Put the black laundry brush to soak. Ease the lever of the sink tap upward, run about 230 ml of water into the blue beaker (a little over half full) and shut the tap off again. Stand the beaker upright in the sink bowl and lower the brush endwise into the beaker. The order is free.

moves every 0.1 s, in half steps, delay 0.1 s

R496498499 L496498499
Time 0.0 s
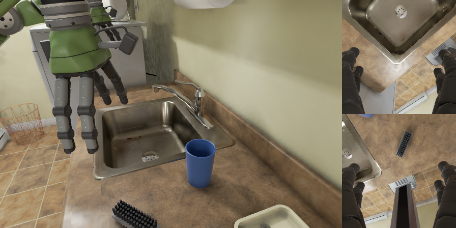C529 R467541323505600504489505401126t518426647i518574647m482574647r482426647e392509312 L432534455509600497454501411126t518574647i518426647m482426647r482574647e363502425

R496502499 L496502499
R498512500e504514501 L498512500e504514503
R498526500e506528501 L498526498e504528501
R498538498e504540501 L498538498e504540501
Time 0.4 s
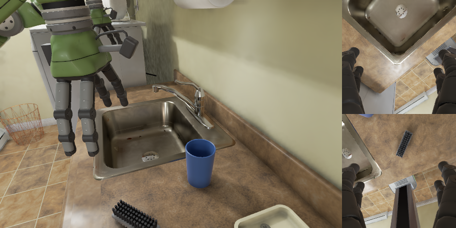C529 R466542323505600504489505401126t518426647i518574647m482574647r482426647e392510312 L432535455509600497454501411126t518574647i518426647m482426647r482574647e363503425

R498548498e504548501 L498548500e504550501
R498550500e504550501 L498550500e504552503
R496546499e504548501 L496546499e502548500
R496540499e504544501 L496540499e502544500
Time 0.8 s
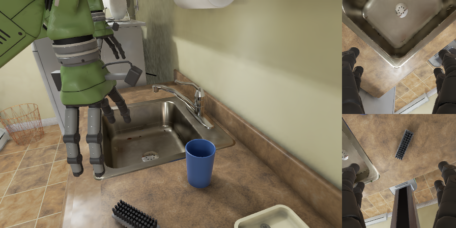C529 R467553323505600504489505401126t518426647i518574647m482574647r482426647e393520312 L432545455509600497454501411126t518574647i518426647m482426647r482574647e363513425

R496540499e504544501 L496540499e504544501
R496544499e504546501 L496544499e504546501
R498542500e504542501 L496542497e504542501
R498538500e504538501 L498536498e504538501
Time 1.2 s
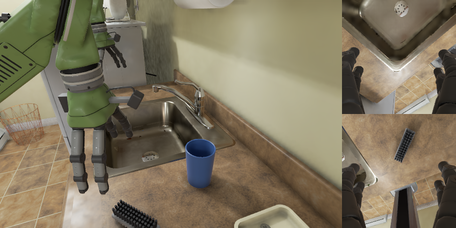C529 R466564323505600504489505401126t518426647i518574647m482574647r482426647e392531312 L432556455509600497454501411126t518574647i518426647m482426647r482574647e363523425

R498536500e504538501 L498534500e504538503
R496536499e504540501 L498536500e504538503
R496534499e504538501 L496536499e504538501
R498530498e504534501 L496530499e504534501
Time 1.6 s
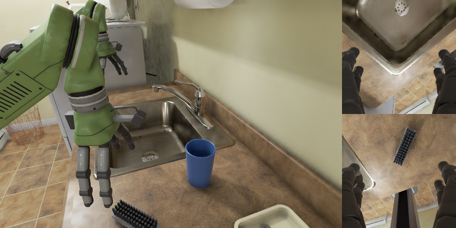C529 R466572323505600504489505401126t518426647i518574647m482574647r482426647e392539312 L432565455509600497454501411126t518574647i518426647m482426647r482574647e363532425

R498522498e506526501 L496522499e504526503
Le504510501
hold
Re504500501 Le506502503
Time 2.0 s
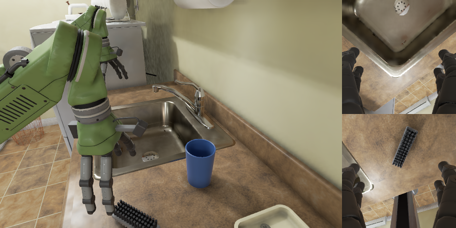C529 R467576323505600504489505401126t518426647i518574647m482574647r482426647e393544312 L432568455509600497454501411126t518574647i518426647m482426647r482574647e363537425

hold
L498500500
Rt500503500i500498500m500498500r500502500 Lt500497500i500503500m500503500r500497500
R500500502500508498500t500508500i500492500m500492500r500508500 L504498499502506498500t500492500i500509500m500509500r500491500
R503500506503516496500t500508502i500494502m500494502r500506502 L508496497503512494500t500488500i500512500m500512500r500488500
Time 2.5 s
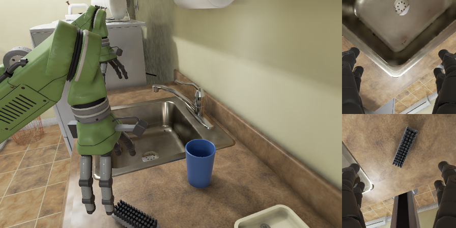C529 R467576323505600504489505401126t518427647i518573647m482573647r482427647e393544312 L432569455509600497454501411126t518573647i518427647m482427647r482573647e363537425

R507500509503524494500t500515504i500477505m500477505r500523505 L517496494505522493500t500490500i500511500m500511500r500489500
R511498511503532492500t500501499i500498499m500498499r500502499 L523496493508530489500t500492500i500511500m500511500r500489500
R513498512505536493500 L527494493510532487500t500494500i500511500m500511500r500489500
R513500512507536493500t500496497i500506496m500506496r500494496e507516505 L527492493510534489500t500495500i500511500m500511500r500489500
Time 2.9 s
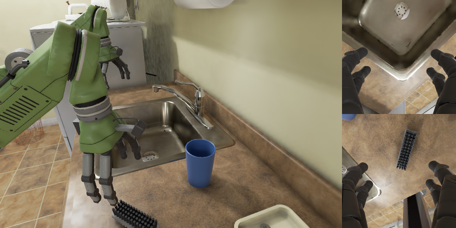C529 R469576325510599504472507404101t518440649i518557650m482557650r482443650e394548313 L436568454514599499441507420103t518560647i518441647m482441647r482559647e364539425

R513500512507536493500t500503500i500496500m500496500r500504500e505514505 L527492493511534489500t500494500i500511500m500511500r500489500e510500499
R512500514507536493500t500520503i500470502m500470502r500530502 L527492493512534487500t500493500i500511500m500511500r500489500
R512498514507536493500t500501500i500501500m500501500r500499500e503510506 L527492492511532489500t500492500i500511500m500511500r500489500
R513498512509536493500e499504504 L527492492513532490500t500491500i500512500m500512500r500488500e508500497
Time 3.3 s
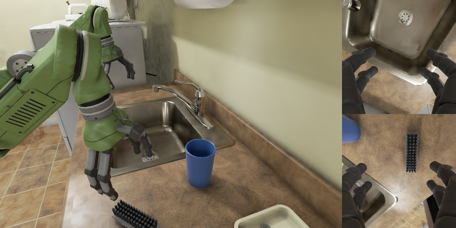C529 R472576328516598506447514416096t518442648i518554648m482554648r482446648e395552314 L443567453522598502423519438081t518552647i518455647m482455647r482545647e366540424

R511498511509536491500t500490498 L527494493513532490500t500491500i500512500m500512500r500488500
R511500511509536491500 L527494493513532490500t500491500i500512500m500512500r500488500
R512498514511536493500 L527492493515532490500t500491500i500512500m500512500r500488500
R515500512511536493500 L527494493515532490500t500488500i500506500m500506500r500494500
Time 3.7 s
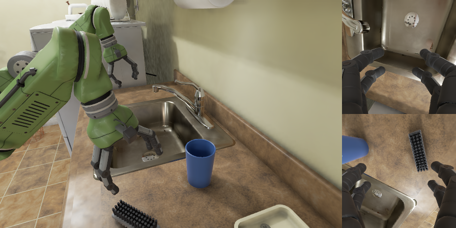C529 R476576331524597507427523435109t518437647i518562647m482562647r482438647e395555315 L450565452530595505413530461056t518541647i518469647m482469647r482531647e368541422

R515500512511536493500 L529494494515532490500t500488500i500504500m500504500r500496500
R512500514513536494500 L527494493517532490500t500495499i500502499m500502499r500498499
R510498513513536494500 L527494493517532492500t500492498i500515496m500515496r500485496
R511498511513534494500 L527492492517530492500t500497500i500501500m500501500r500499500
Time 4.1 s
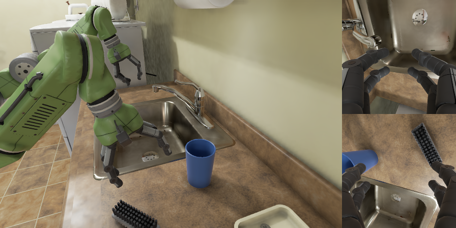C529 R479576334529595508415530457110t518437647i518563647m482563647r482437647e397559317 L457564451537593508409538484037t518528647i518476647m482476647r482524647e369542421

R513498512515534494500 L527492493519530490500t500495499i500506498m500506498r500494498
R513500512515534494500 L527494493519530490500t500499501i500494502m500494502r500506502
R513500512515534494500 L527494493519530492500
R513500512515534494500 L527494493521530493500
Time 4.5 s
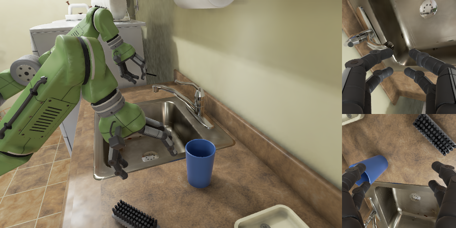C529 R483576337536593509408537488110t518437647i518563647m482563647r482437647e399563318 L464563449546588512411544515025t518523646i518482645m482482645r482518645e371544420

R512498514517534494500 L527492493521528493500
R512498514517534494500 L527494493521528493500i500499500m500499500r500501500
R513500512517532494500 L527492493523528493500
R513498512519532492500 L527494493523528493500
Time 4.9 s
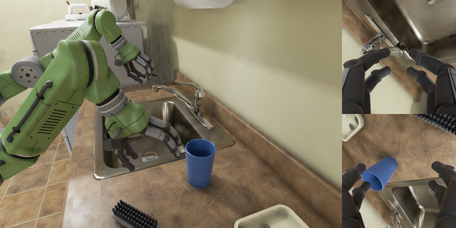C529 R486576340543590510410541517110t518437647i518563647m482563647r482437647e400567320 L471561448553584514420543542030t518523647i518478647m482478647r482522647e373545419

R513498512519532492500 L527494493525528493500
R512500514519532494500 L527492493525528495500
R513500512519532494500 L527494493525526495500
R513498512521532495500 L527494493525526493500
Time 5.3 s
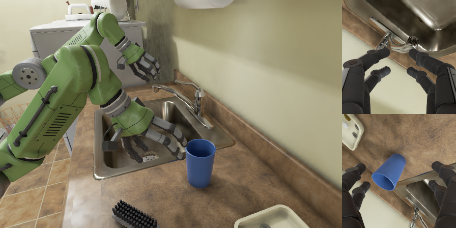C529 R490576342549587511418541541110t518437647i518563647m482563647r482437647e401571321 L477560447559579517431537562030t518523647i518477647m482477647r482523647e374545417

R510498513521530495500 L527494492525526493500
R510500513521530495500 L527492493527524495500
R513500512523530495500 L527492493527524495500
R515498512523530495500 L527494493527524495500
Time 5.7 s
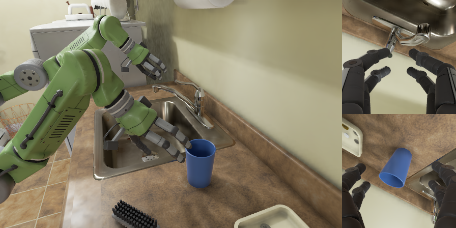C529 R493576346555583512434534567110t518437647i518563647m482563647r482437647e401574322 L485559445565573520449523583030t518523647i518477647m482477647r482523647e376546416

R512498514523530495500 L527494493527522495500
R513500512523530495500 L525494493527522495500
R513500512525528495500 L519496496521516497500
R512498514525528495500 L510494497514510498500
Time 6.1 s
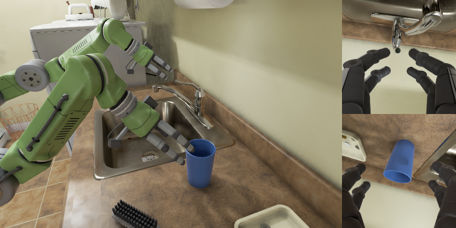C529 R497576348561578513453522586110t518437647i518563647m482563647r482437647e401576323 L492558444571567522465506594030t518523647i518477647m482477647r482523647e378547415

R510498513525528495500 L504496499
R511498511525526495500 L500498500502502498500
R509500509521520497500 L496498499
R505498507515514496500
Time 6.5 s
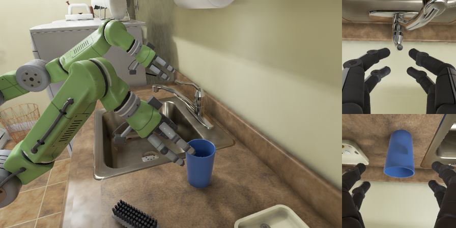C529 R500576351565575514471508595110t518437647i518563647m482563647r482437647e401578324 L494557444573565523470500595030t518523647i518477647m482477647r482523647e379547414

hold
R498498500
R498498500500500500500
hold
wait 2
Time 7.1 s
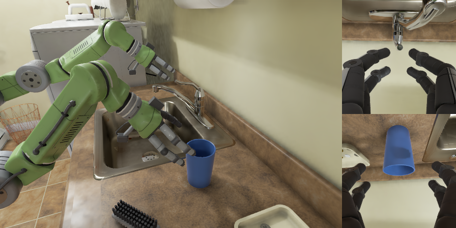C529 R502576352568572514479500598110t518437647i518563647m482563647r482437647e401578325 L494557444573564523470500595030t518523647i518477647m482477647r482523647e378547414

R496498499 L496498499
R494496499 L494496499
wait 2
L498500500
hold
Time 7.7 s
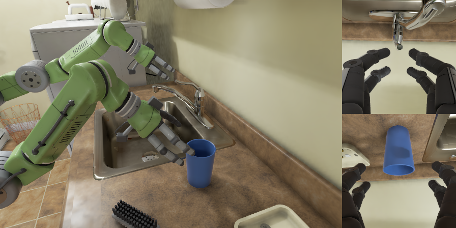C529 R501576352568572514479500598110t518437647i518563647m482563647r482437647e401578325 L494557444573564523470500595030t518523647i518477647m482477647r482523647e378547414

R502502500t500506500i500496500m500496500r500504500
R508508501
R516518502t500505500i500496500m500496500r500504500
R524528503i500496500m500496500r500504500
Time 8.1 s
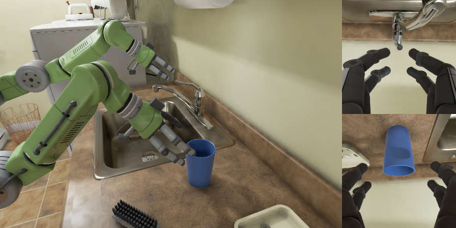C529 R502577352568572514479500598105t518440647i518561647m482561647r482439647e401578325 L494557444573564523470500595030t518523647i518477647m482477647r482523647e378547414

R529534506i500496500m500496500r500504500
R533536506t500501500i500496500m500496500r500504500
R531536506t500502500
R531534506t500501500i500497500m500497500r500503500
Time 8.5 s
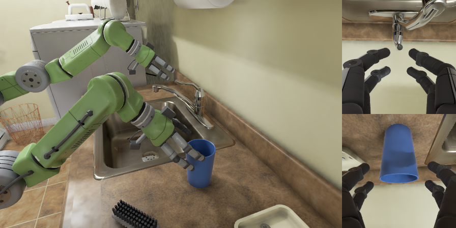C529 R508583354568572514479500598097t518443647i518556647m482556647r482444647e403578325 L494557444573564523470500595030t518523647i518477647m482477647r482523647e378547414

R526530505t500506500i500489500m500489500r500511500
R518520502t500503500i500496500m500496500r500504500
R510510501t500503500i500496500m500496500r500504500
Rt500502500i500496500m500496500r500504500
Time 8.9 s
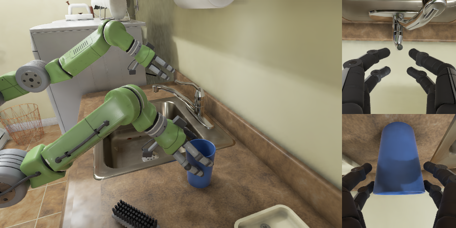C529 R516591355568572514479500598084t518448647i518548647m482548647r482452647e405577325 L494557444573564523470500595030t518523647i518477647m482477647r482523647e378547414

Rt500503500
R496498499t500504500i500496500m500496500r500504500
Rt500505500i500495500m500495500r500505500
Rt500504500r500500499
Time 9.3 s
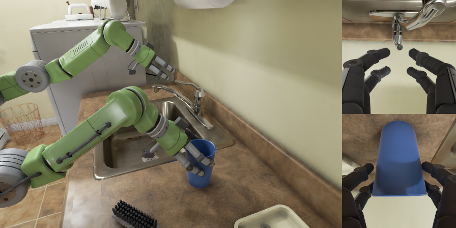C529 R516592355568572514479500598078t518451647i518545647m482545647r482455647e405577325 L494557444573564523470500595030t518523647i518477647m482477647r482523647e378547414

Rt500504500i500500499m500501500
Rt500499500i500499500m500499500r500501500
Rt500506500i500490499m500489499r500512500
Rt500513499i500479497m500479497r500521498
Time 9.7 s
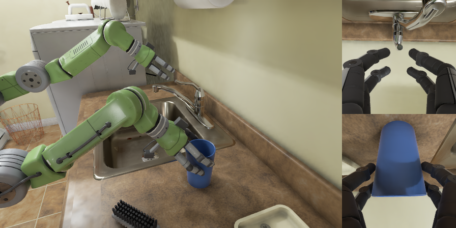C529 R516592355568572514479500598074t518454647i518543647m482544647r482455646e405577325 L494557444573564523470500595030t518523647i518477647m482477647r482523647e378547414

Rt500518498i500474496m500474496r500526496
R496494501m500476496r500526496 L500502500t500497499i500504499m500504499r500496499
R495484507500498500500i500476496 L506506503t500493498i500510497m500510497r500490497
R487472519500496500500 L513512506t500498499i500504499m500504499r500496499
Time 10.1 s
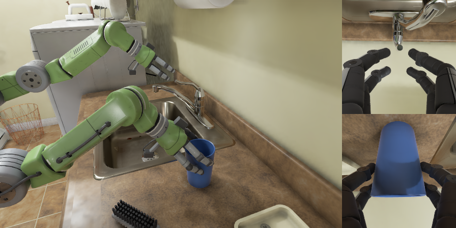C529 R516592355568572514479500598069t519456647i518540646m482541646r482456646e405577325 L494557444573564523470500595029t518523647i518478647m482478647r482522647e378547414

R479460536498492502500 L523518507t500501501i500498501m500498501r500502501
R468460556498488502500 L529526510
R456472577500486502500 L531526510
R448486588499486504500 L527524510
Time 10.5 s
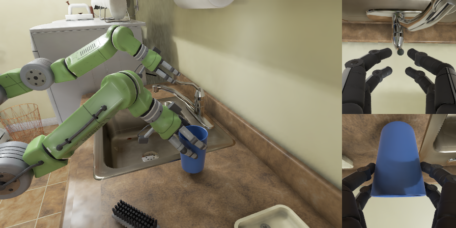C529 R511584365566573518472501596069t519456647i518541646m482541646r482456646e406575329 L501563446573565523470500595025t518521647i518480647m482480647r482520647e382546415

R447494594499486504500 L521518507
R448498592500486502500 L517516506
R448500592500486502500 L515516506
R448508590500484502500 L514514504t500494500i500505500m500505500r500495500
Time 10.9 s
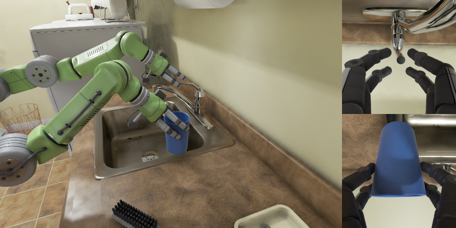C529 R499583386562574525462500593069t519456647i518541646m482541646r482456646e402575337 L506567448573565523470500595026t518521647i518479647m482479647r482521647e386544416

R448518590500484500500 L512510504
R450532586500484500500 L506506501t500494500i500505500m500505500r500495500
R453544581500484500500 L500502500t500494500i500505500m500505500r500495500
R456556575500486500500 Lt500494500i500505500m500505500r500495500
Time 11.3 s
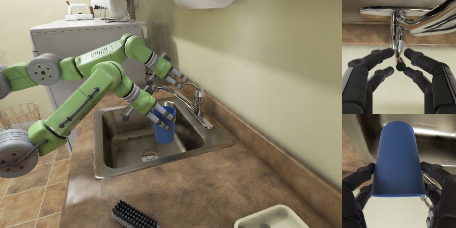C529 R488589406558575531452501588069t519456647i518541646m482541646r482456646e397576344 L509570448573564523470500595014t518514647i518484647m482484647r482516647e388542417

R461566569502486500500 Lt500494500i500505500m500505500r500495500
R463570568502484500500 Lt500494500i500506500m500506500r500494500
R467570568502484500500 Lt500495500i500506500m500506500r500494500
R474566573502484500500 Li500506500m500506500r500494500
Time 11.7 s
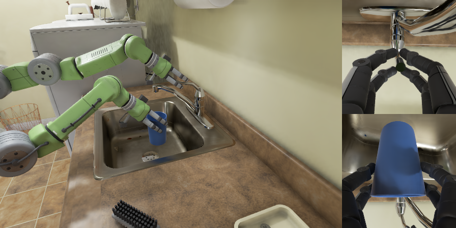C529 R480604422554575538442501582069t519456647i518541646m482541646r482456646e391579348 L509570449573564523470500595000t518507647i518490647m482490647r482509647e388542417

R481558580502484498500 Lt500496498i500506497m500506497r500494497
R490544579502486498500 Lt500493496i500509495m500509495r500491495
R498532574502488498500 Lt500494497i500506497m500506497r500494497
R504518559502490498500 Lt500495498
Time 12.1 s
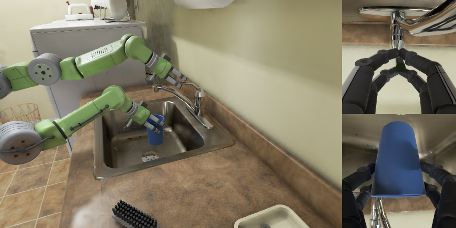C529 R477616440550575544434500575069t519456647i518541646m482541646r482456646e391576355 L509570449573564523470500595000t518505646i518493646m482494646r482506646e388542417

R503506537502494498500
R502498516 Lm500505498r500495498
Lt500496498
Li500505498
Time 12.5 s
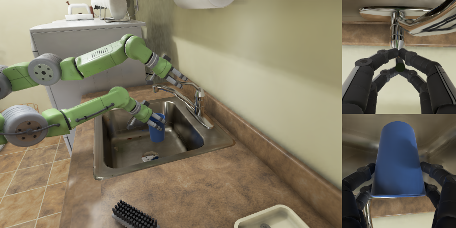C529 R477619448549574546431500572069t519456647i518541646m482541646r482456646e394566362 L509570449573564523470500595000t518505647i518493647m482494646r482506646e388542417

Lm500504498r500496498
hold
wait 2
R497496494 L497496496
L497496494t500496498
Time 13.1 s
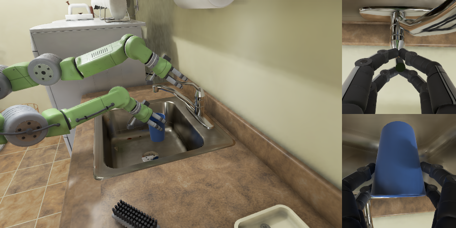C529 R478619448549574546431500572069t519456647i518541646m482541646r482456646e395566362 L509570449573564523470500595000t518505646i518493647m482494646r482506646e388542417

hold
Lt500496498i500504498
Lt500496498
hold
L500490498
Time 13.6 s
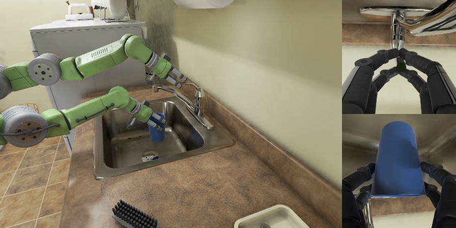C529 R478619448549574546431500572069t519456647i518541646m482541646r482456646e394567361 L509570448573564523470500595000t519506647i518493646m482494646r482506646e388542417

L504484499
L510474501
R499496496 L516462502t499484492i500520489m500520489r500480489
L522456505t499472483i500536475m500535475r500465475e523450507
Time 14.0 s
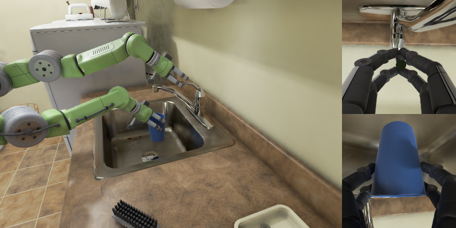C529 R477619448549574546431500572069t519456647i518541646m482541646r482456646e394567361 L511568449572565523470500595000t519506647i518493646m482494646r482506646e390540417

L524460505t499467476i500543465m500542466r500458466e523446507
L518466502t499468477e519450507
L512470502i500542466e516458504
L506474499e510472503
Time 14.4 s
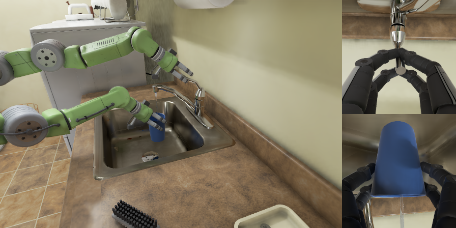C529 R478618448549574546431500572069t519456647i518541646m482541646r482456646e395566361 L515565450572565523470500595000t520504646i518494645m482495645r482504645e394531418

Lm500541467r500459467e504484501
hold
R497496496 Li500542467
hold
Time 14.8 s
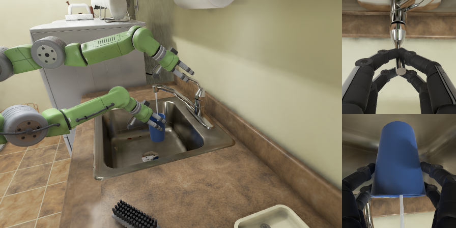C529 R478618448549574546431500572069t519456647i518541646m482541646r482456646e395566361 L516564451572565523470500595000t520504646i518494645m482495645r482504645e395529419

hold
hold
hold
hold
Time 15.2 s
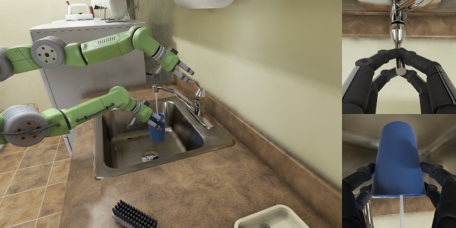C529 R478618448549574546431500572069t519456647i518541646m482541646r482456646e395566361 L516564451572565523470500595000t520504646i518494645m482495645r482504645e395528419

hold
hold
hold
hold
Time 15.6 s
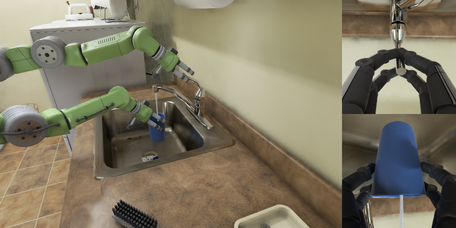C529 R478618448549574546431500572069t519456647i518541646m482541646r482456646e395566361 L516564451572565523470500595000t520504646i518494645m482495645r482504645e395528419

hold
hold
hold
hold
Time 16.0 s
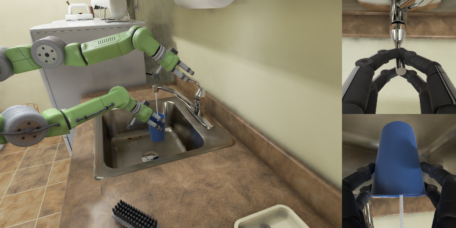C529 R478618448549574546431500572069t519456647i518541646m482541646r482456646e395566361 L516564451572565523470500595000t520504646i518494645m482495645r482504645e395528419

hold
hold
hold
hold
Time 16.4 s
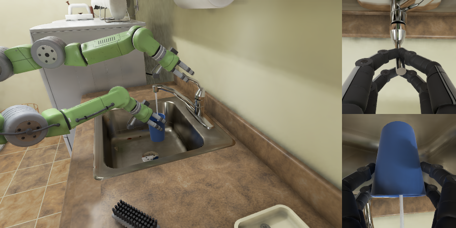C529 R478618448549574546431500572069t519456647i518541646m482541646r482456646e395566361 L516564451572565523470500595000t520504646i518494645m482495645r482504645e395528419

hold
hold
hold
hold
